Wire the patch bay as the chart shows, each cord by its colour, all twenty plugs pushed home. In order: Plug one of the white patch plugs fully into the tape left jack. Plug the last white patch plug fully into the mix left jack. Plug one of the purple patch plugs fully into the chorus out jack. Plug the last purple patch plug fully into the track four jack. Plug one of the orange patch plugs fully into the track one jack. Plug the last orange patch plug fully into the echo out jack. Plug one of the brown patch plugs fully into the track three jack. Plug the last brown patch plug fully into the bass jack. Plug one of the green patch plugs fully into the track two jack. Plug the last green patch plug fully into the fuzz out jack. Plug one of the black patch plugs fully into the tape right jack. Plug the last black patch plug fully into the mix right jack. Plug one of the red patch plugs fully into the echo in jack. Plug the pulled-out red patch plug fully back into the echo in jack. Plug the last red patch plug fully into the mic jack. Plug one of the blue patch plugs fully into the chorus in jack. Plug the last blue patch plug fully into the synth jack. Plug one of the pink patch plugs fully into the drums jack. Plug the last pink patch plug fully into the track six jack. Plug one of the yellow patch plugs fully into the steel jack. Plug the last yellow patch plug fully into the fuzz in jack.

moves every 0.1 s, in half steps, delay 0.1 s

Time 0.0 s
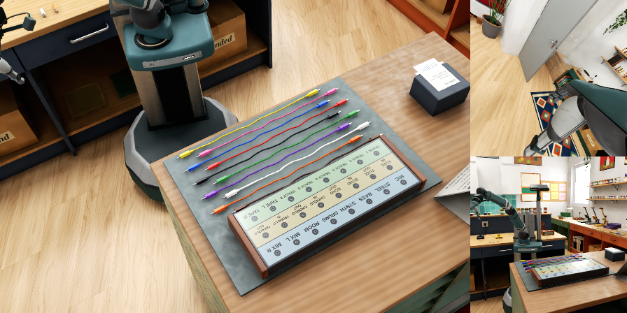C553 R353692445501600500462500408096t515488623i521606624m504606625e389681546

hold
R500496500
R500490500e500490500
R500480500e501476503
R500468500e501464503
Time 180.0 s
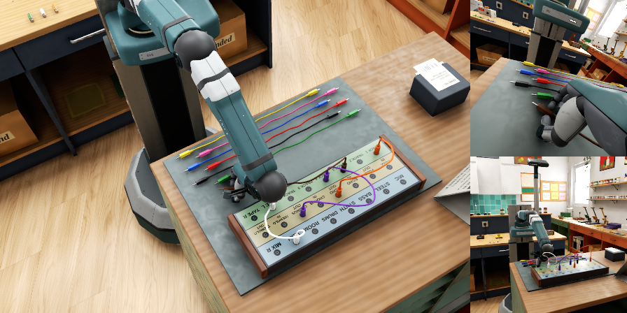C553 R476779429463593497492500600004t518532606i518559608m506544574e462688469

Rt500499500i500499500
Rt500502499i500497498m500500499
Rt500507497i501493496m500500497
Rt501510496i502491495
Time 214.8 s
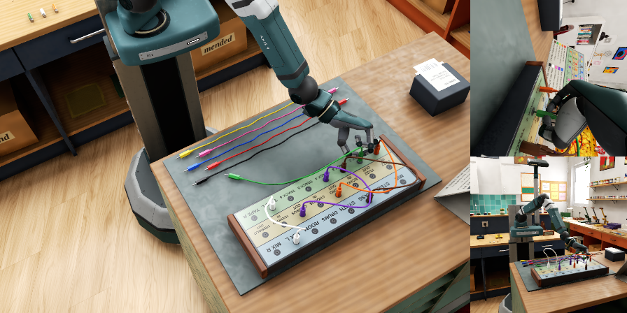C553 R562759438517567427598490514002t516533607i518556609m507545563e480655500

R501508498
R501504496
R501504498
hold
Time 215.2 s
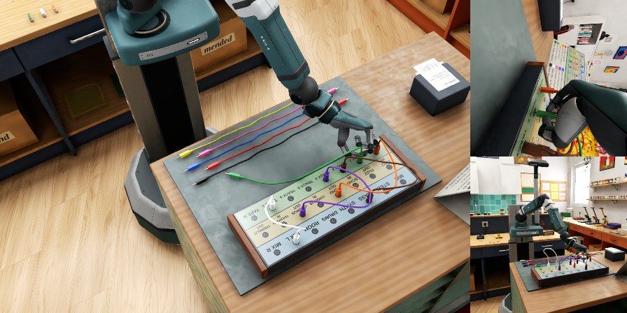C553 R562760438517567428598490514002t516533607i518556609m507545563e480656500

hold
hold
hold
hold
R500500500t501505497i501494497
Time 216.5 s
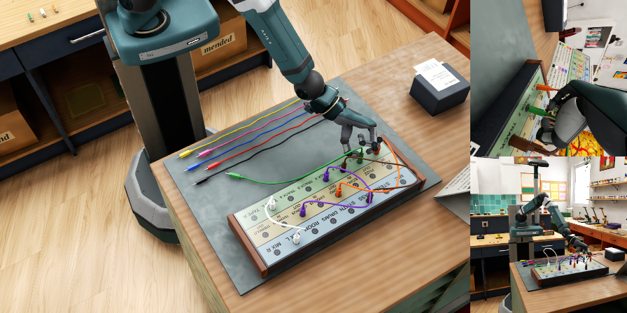C553 R563755437513567427598500518009t517530607i518564608m507543568e479653500

R500496500500500500500i500502500m500500506
R500500500m500501504
Rm500501503
hold
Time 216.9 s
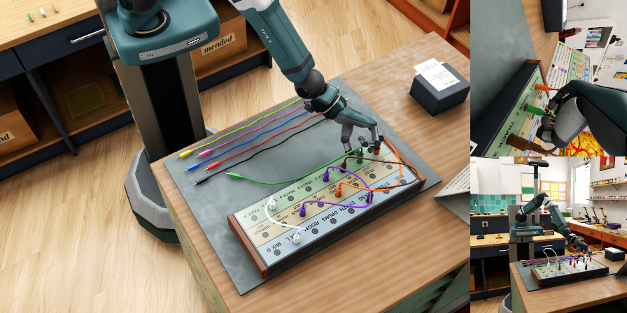C553 R563755437513567427598500518009t518531607i518565608m507544574e479652501

Ri500499500
Rt500504500i500496500
Ri500495500
R499500502i501495500
R499502502t500502500i501495500
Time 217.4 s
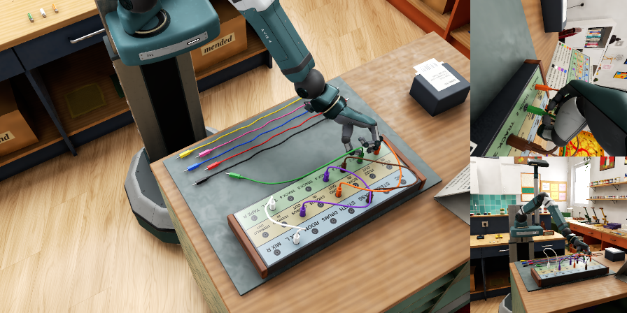C553 R563755437513567427598500518003t518534607i518560608m507544574e479652501

Ri501495500
R500504500t500502500i500495500
R498506499t500502500i500495500
Rt500497500i500495500
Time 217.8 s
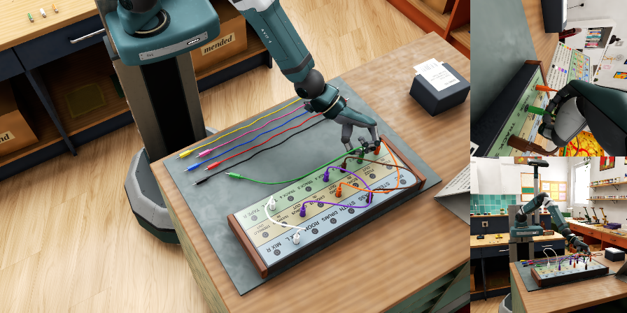C553 R563756437513567427598500518000t517536607i519555608m507544574e479653501

R498504499t500499499i500499499
Rt502509495i502492495m500500499
Rt503519489i504485489m500500497
Rt503523485i504480485
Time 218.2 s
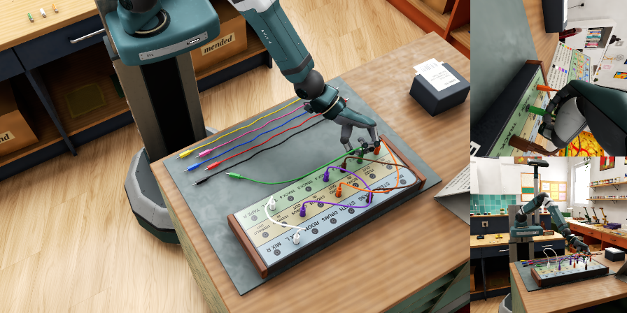C553 R563756437513567427598500518000t518536606i520553607m507544573e479653500

Rt503523485m500500497
Ri505480484m500500497
Ri505479484m500500497
R498506499t504523484m500500497
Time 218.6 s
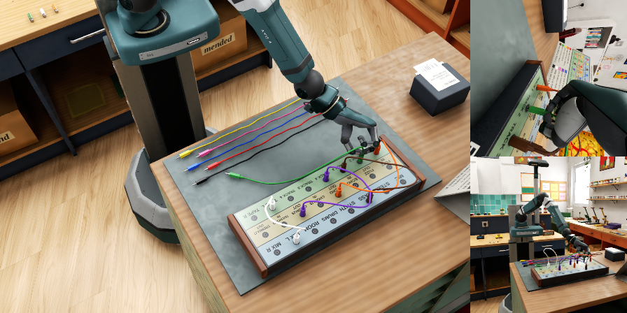C553 R563756437513567427598500518000t517537606i519553608m507544569e479653501

R498508499i505478483m500500497
R498512499
R498516499m500500497
R497518498
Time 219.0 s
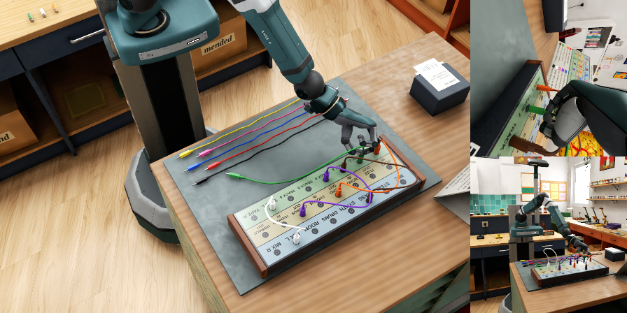C553 R563757437514567427598499518000t517538606i519553608m507544566e479653500

R496520499
R496522499m500501498
R494522501
R497516500
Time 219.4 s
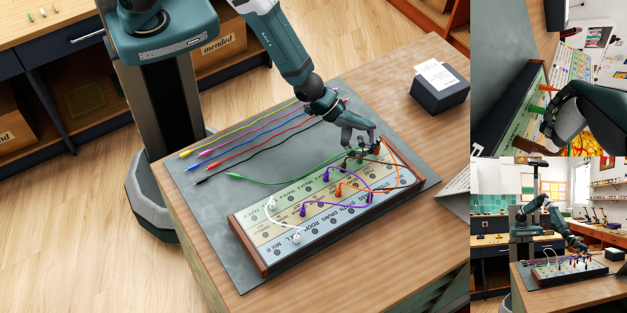C553 R563758436514567427598499518000t517538605i519552607m507545563e479654500

hold
R499506502
R498496503
R499494504
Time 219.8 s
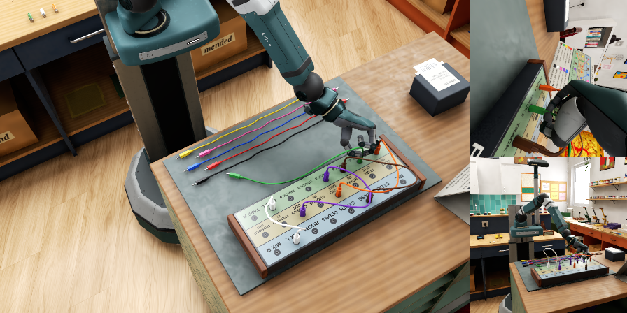C553 R563758437513567427598500518000t518538606i519552608m507545563e479654500

hold
R499496502
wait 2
Rt502516491i503487489m500500502
Rt500501498i500502497m500499507
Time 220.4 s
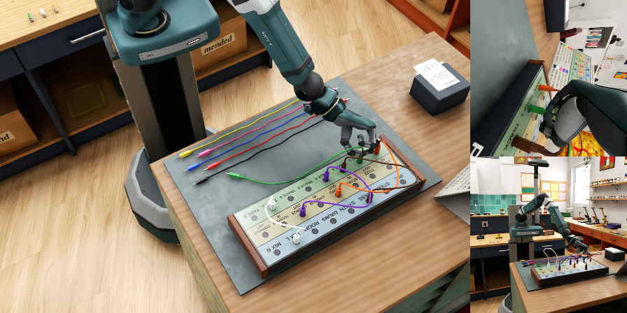C553 R563758437513567427598500518000t518538606i519552608m507545563e479653500

R499496502t500491500i498514500m500499506
Rt500489500i498515500m499499508
Rt499488502i498514501
Rt500494501i499509500m500500504
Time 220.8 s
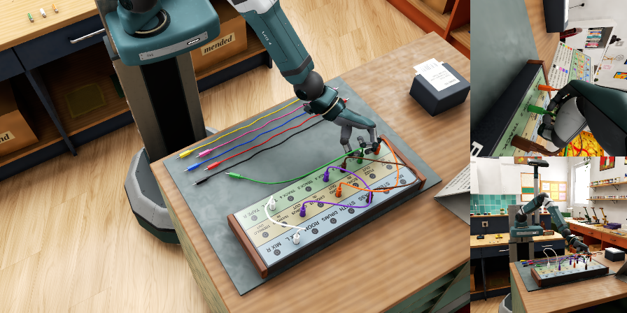C553 R563757437513567427598500518010t518530606i518565607m506543571e479653500

R502500501t500499500i499506500m500500502
Rt500501500m500500502
hold
R500498500i500501500
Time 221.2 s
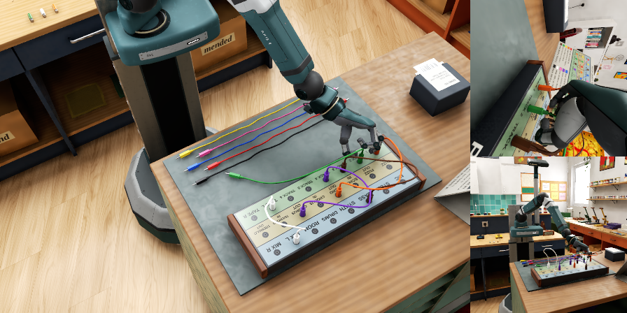C553 R563757437513567427598500518015t517527607i517571607m506543574e479653500

R499496502i500500501
R499492504i500499501
R498482513500498500500i500498501
R495470521i500498500
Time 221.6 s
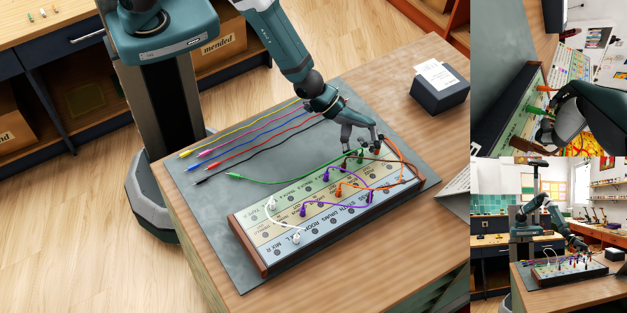C553 R563755438514567427598500519015t517527607i517570608m506543575e478651501

R493448527500496500500
R489436529i500498500
R472446532500496503500
R452462537499498504500
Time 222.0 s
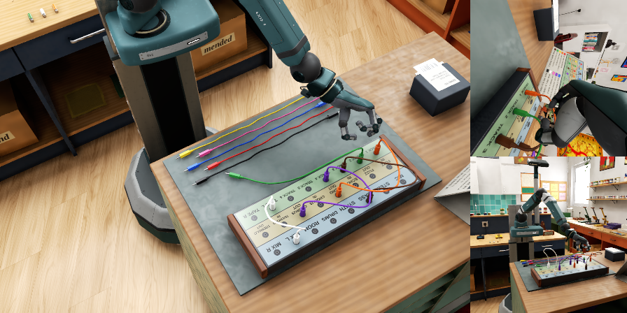C553 R558743446515567428598501521014t517527607i517568608m506543575e473641507

R430466546500496507500
R415464555500496510500
R404462552501492523500i500500499
R400468542502488538500
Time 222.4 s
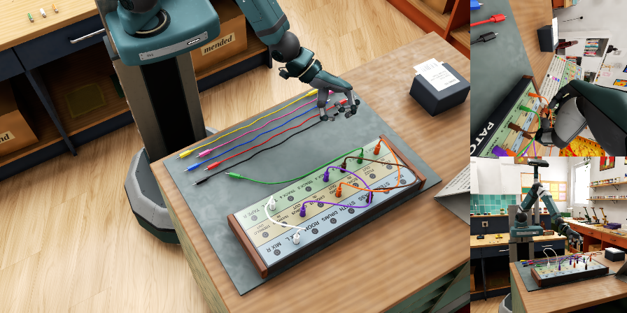C553 R543736456512568428596509525013t517527607i517567608m506543575e461628514

R410480517505482552500
R423492495507476563500
R435498478513472568500
R441502473519470567500
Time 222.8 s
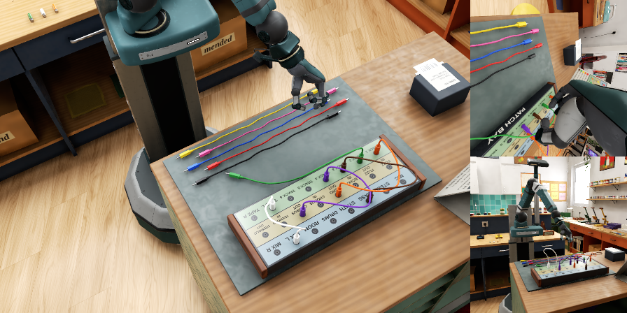C553 R526734457494572431579545541014t517527607i517568608m506543575e454623517

R444504468524468563500
R445504466528464561500
R445506464533462557500
R445508464539464552500
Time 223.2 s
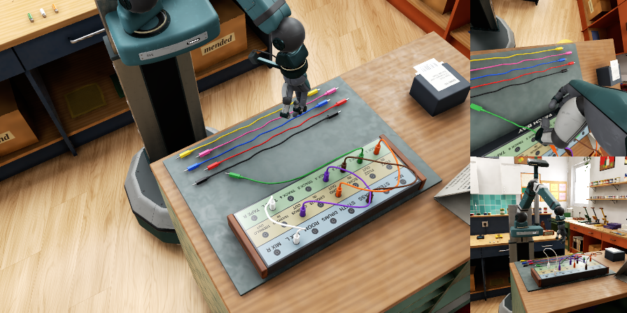C553 R514735451478578442541562567014t517527607i517568608m506543575e459629508

R445512464544464548500
R447518465550466543500
R449528464554468538500
R451538468559470532500
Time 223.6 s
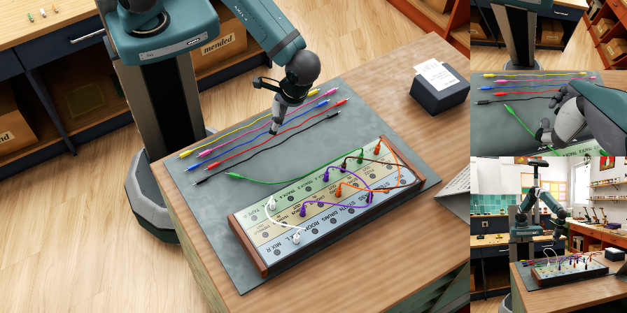C553 R502739445465586463504541591014t517527607i517568608m506543575e466644494

R458564473559472527500
R466590479554478521500
R482602487538486512500
R495598497518492505500
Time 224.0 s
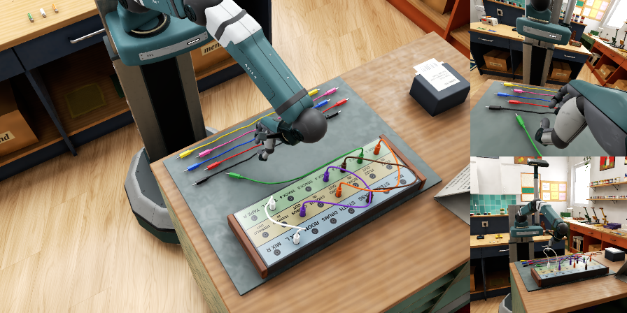C553 R494755440456589490485504599014t517527607i517568608m506543575e471672480

R502576504508496503500
R502554504504498501500
R502530501
R500510500500500500500
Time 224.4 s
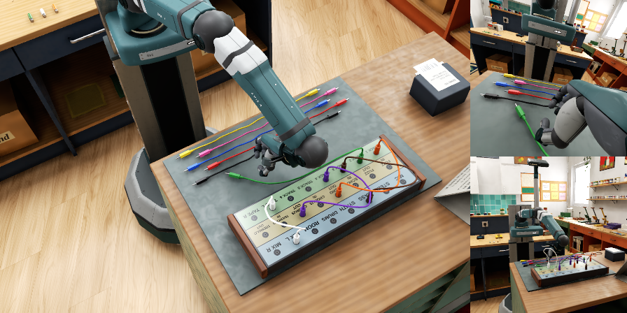C553 R494767441455589493483500598014t517527607i517568608m506543575e473683478

hold
hold
R475506497499508504500
R450510494499518509500
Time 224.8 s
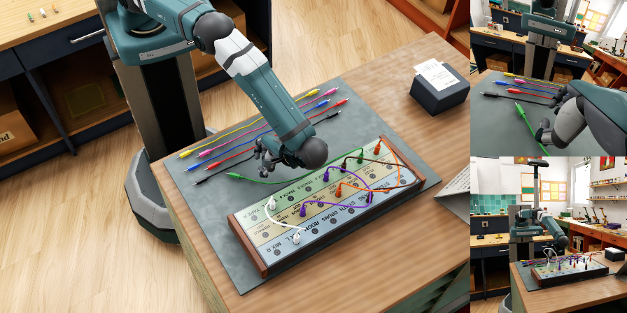C553 R493768441454588493485500599014t517527607i517568608m506543575e473683477

R438510491497522510500
R443512491497520510500
R465520495500512507500
R487528498
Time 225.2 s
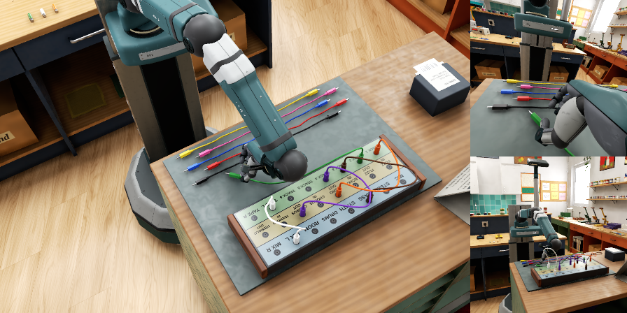C553 R481771439448585499498500600014t517527607i517568608m506543575e467682473

R493534500500502500500
R490536500
R490530500500502500500
R493522500
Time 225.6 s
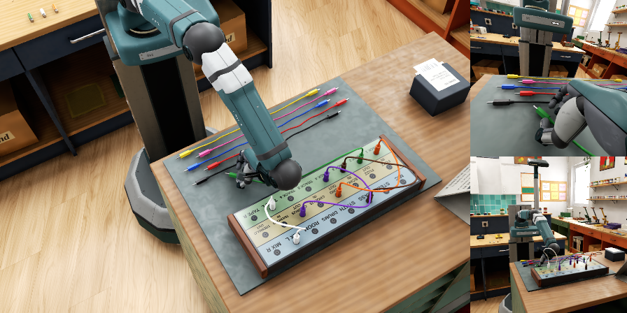C553 R479778439447585500500500600014t517527607i517568608m506543575e467687472

R497514500
R500508500
hold
Rt499499500
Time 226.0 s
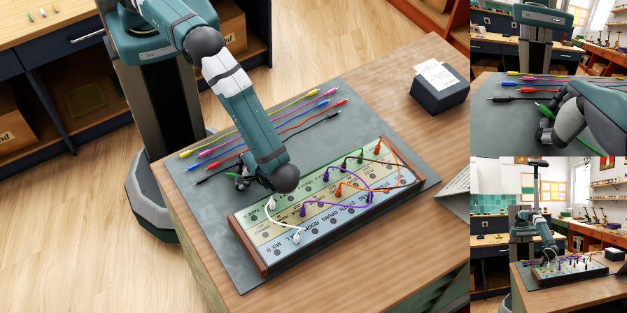C553 R479779439447585500500500600014t518527606i517568607m506543575e467688472

Rt499499500
hold
Rt500504500i501495500
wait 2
Rt499503500i500495500
hold
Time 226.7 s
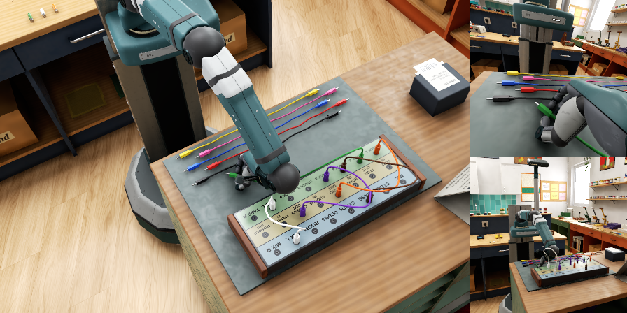C553 R479779439447585500500500600008t518530606i518563607m506543575e467688472

Rt499502500i500496500
Rt500502500i501495500
Rt500498500i500499500
Rt500502498i501497498m500500498
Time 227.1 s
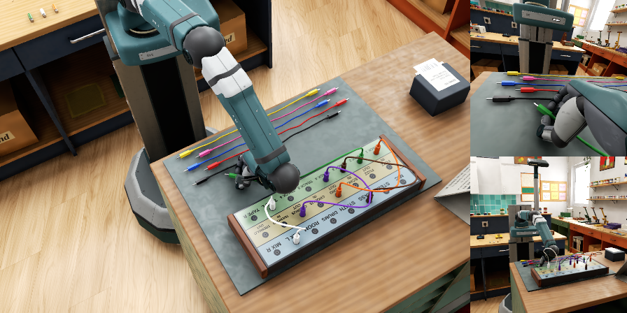C553 R479779439447585500500500600004t518532606i518559608m506543575e467688472

Rt500507497i501494496m500500497
R500502500t501510496i502492495m500500497
Rt500505498i500496498m500500497
Rt500503499i500496499m500500497
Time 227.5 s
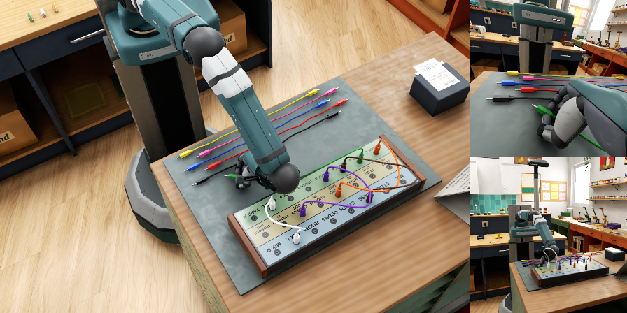C553 R479780439447585500500500600002t518534605i519558607m506543572e467689472

Rt500503500m500500497
Rt500504499i501495498m500500497
R500496500m500500497
R500490500m500500497
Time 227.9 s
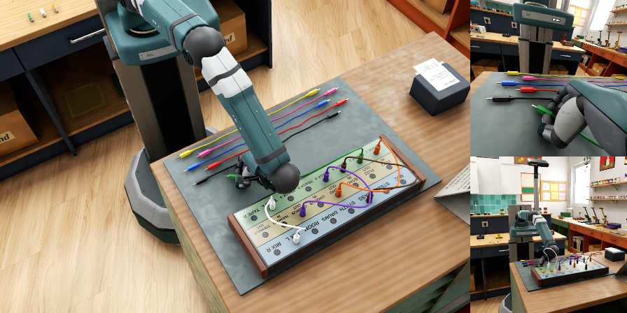C553 R479779439447585500500500600001t518534606i519558607m506543567e467688472

R499478502t501505498i501494498m500500497
R499470502t501504498i501495498
R500478500m500501498
hold
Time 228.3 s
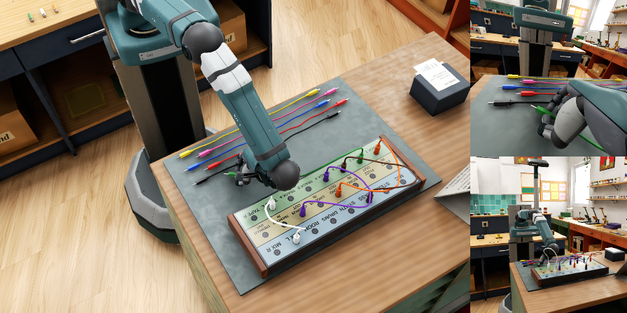C553 R479775440447585500500500600001t518534606i519557608m506543565e467684472

Rm500501498
hold
R500494500497502500500
R500468500491504499500
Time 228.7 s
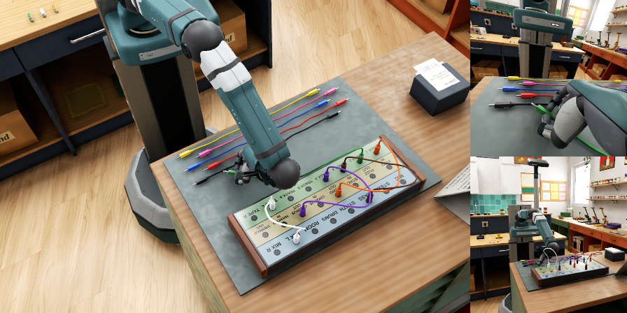C553 R479774439447585500500500600002t518534606i519557608m506545563e467684472

R499434502485506497500
R498402503479508495500t501505498i501494497
R501384506471512492500
R516382512456516486500t500505498
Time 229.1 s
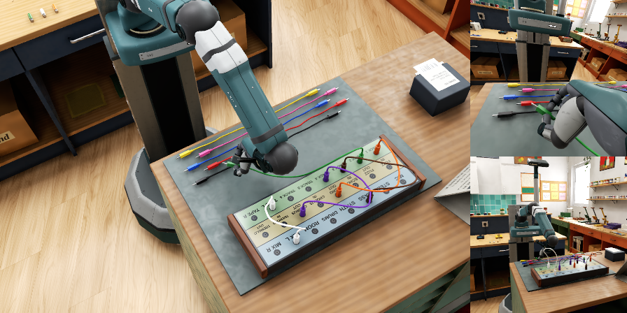C553 R479759440449586492505513599002t518534606i519557608m506545562e463661478

R533390519443520480500t500506497i501494497
R549416527436524472500t500507497i501493496
R558444529437526465500t501508496i501492496
R562466529441526458500t501510496i502491495
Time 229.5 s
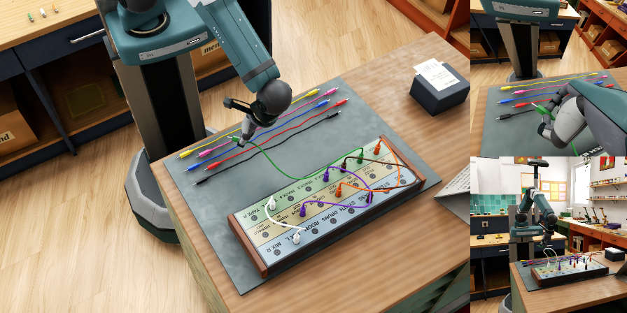C553 R488739443460584462525549583001t518534606i519557608m506545562e456633498

R565478529446526452500t501511495i502490495
R569488531450526445500i502490494
R573492532455526439500
R580496532462524436500
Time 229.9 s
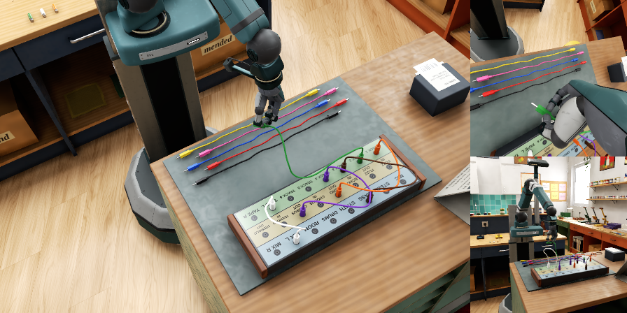C553 R503735448479575437559561553001t518535606i519557608m506545562e448622513

R585498528467522433500
R597502519473520427500
R609504506478516428500
R622510483485510438500
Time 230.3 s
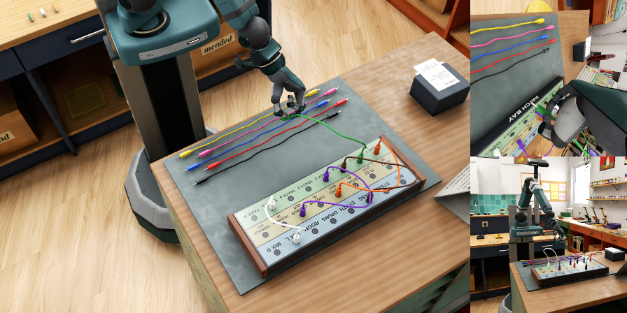C553 R521734452502564423590532529001t518535606i519557608m506545562e452622516

R630516462490506451500
R629520442495504469500
R623524430497502483500
R617534424497500490500
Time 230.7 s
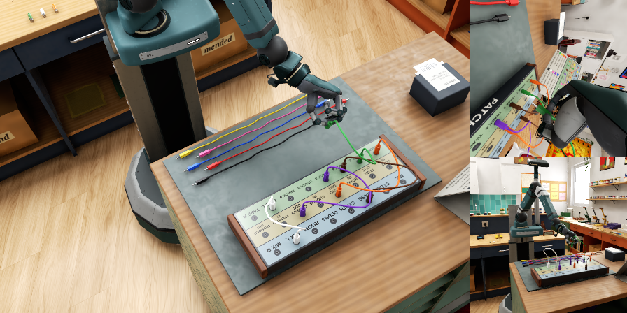C553 R548736442516557419597505523001t518535606i519557608m506545562e467636507

R609544425496500492500
R583560434497502493500
R551570448
R525568464498502499500
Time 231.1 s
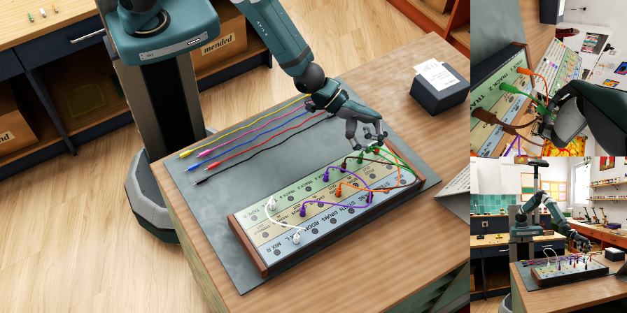C553 R567745427518555418598500521001t518535606i519557608m506545562e479655498

R511556478
R504534491t501509495i501490495
R502514497500500500500t500506497i500493497
Rt500505497i500494497
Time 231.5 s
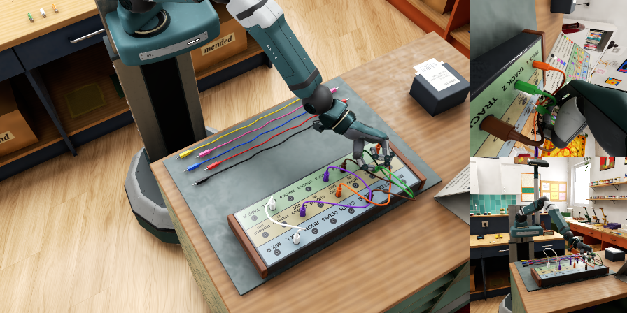C553 R569754423517554418598500521001t518535606i519557608m506545562e481662496

Rt500505498i501494497
hold
hold
hold
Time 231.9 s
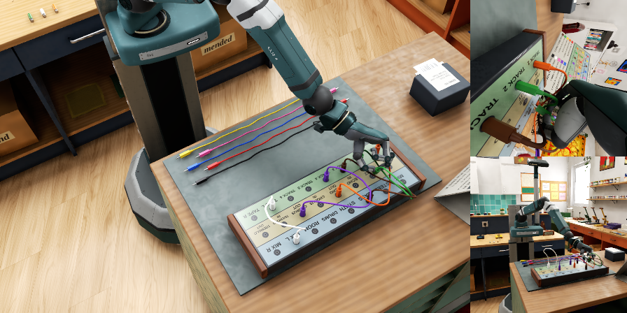C553 R570754423517554418598500521001t518534606i518556608m506545562e481662496

R497508500497500500500
R497516500494498498500
R498518499
R500514500
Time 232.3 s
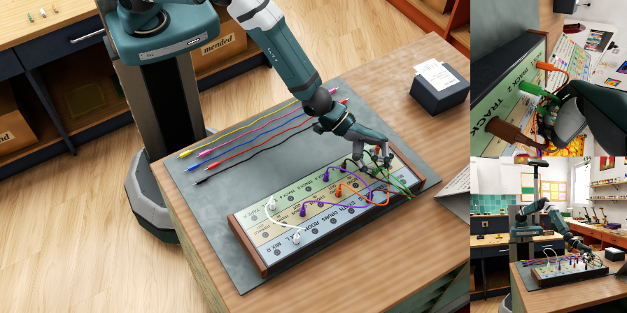C553 R569757423518552417598500521001t518534607i518556608m506545562e482664495

R500506500
R499506502
R499504502
hold
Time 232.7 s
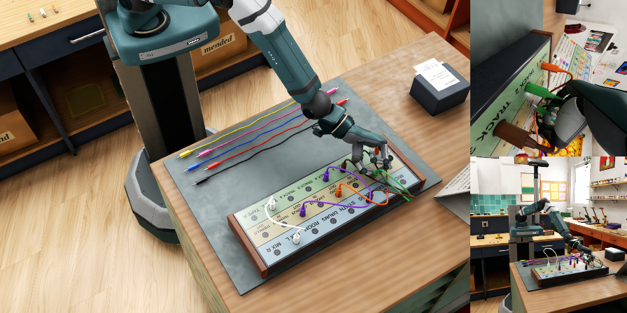C553 R569758423518552417598500521001t518534607i518556608m506545562e482664495

Rt500506497
hold
hold
R499502502504502501500
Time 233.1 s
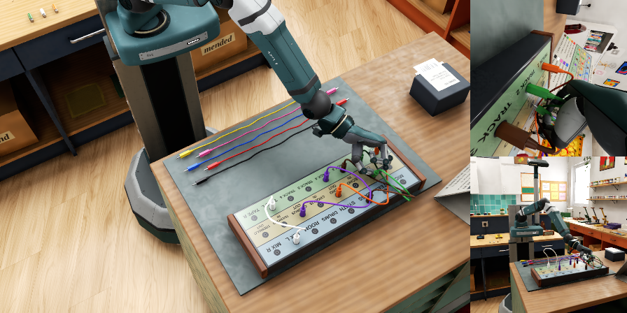C553 R569758423518552417598500521001t517534606i518556609m506545562e482664495

R499504504510502503500t501506497
R498504506512504504500
R497504508512504504500t501507497i501492496
R499506509512504504500t502508496i502491495
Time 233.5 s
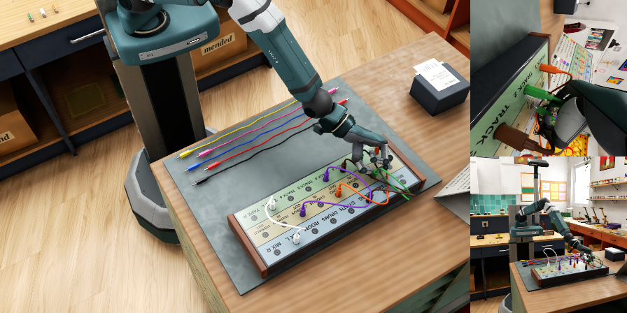C553 R569758424516558420598500519001t517534606i518557609m506545562e482663495

R499506509512504504500t502510495i502490494
R499506512513504502500t502511495i502489493
R498508513512504501500t503512494i503488492
R497510510509502501500t503512494
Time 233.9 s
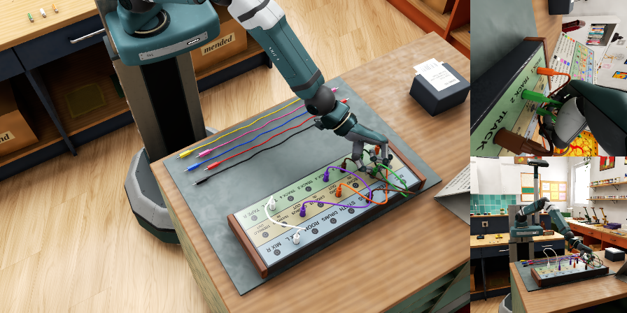C553 R569759426512566426599500516001t516534607i518557609m506545562e482662496

R497510508
R499510502
R498508499500500500500
hold
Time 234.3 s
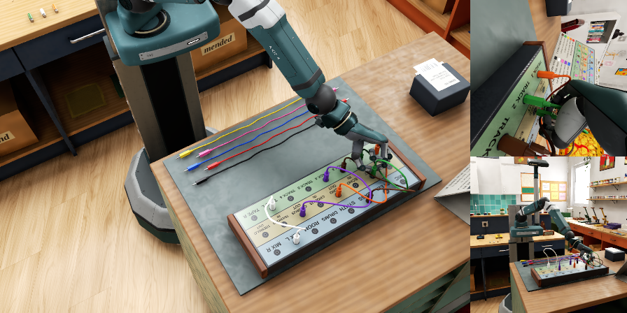C553 R569760426512567427599500515002t516534607i518557609m506545562e482663496

hold
hold
R500502500i503488493
R500498500t503509496i502492495m500500503
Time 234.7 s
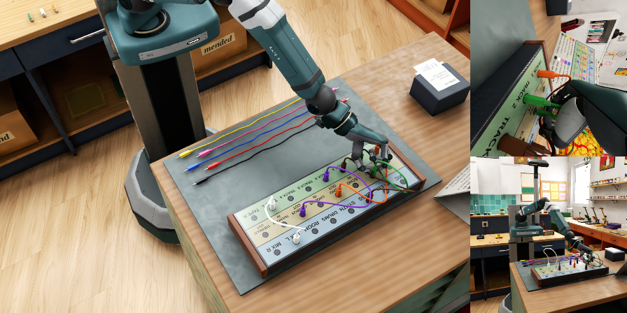C553 R569760426512567426599499515002t517534607i521557609m506545562e482663496

R497498500t501502498i499499497m500499506
R497494500t501497499i495505498m500499510
R501484496t501496500i498506499m500499509
R503480490i498506500
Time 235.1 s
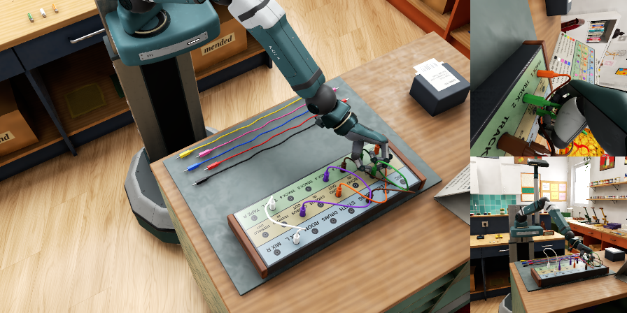C553 R569759426511567427599500515003t517533606i519560607m506543570e481662496

R501482491500500500500t500497500i498503500
R501486496t500499500i499500500
R500490500
R500496500t500501500
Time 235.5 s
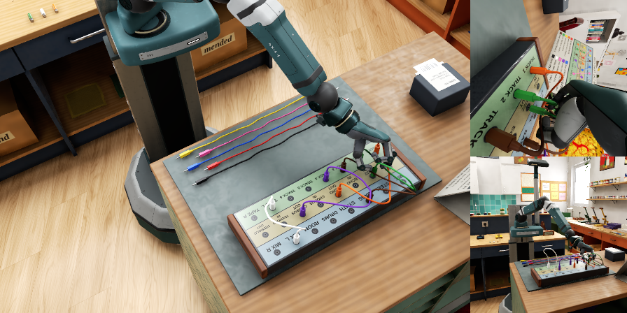C553 R569756425511567426599500515008t517530606i518564608m506543574e481660496

hold
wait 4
Rt500504500i501495500
R499502502
Rt500504500i500495500
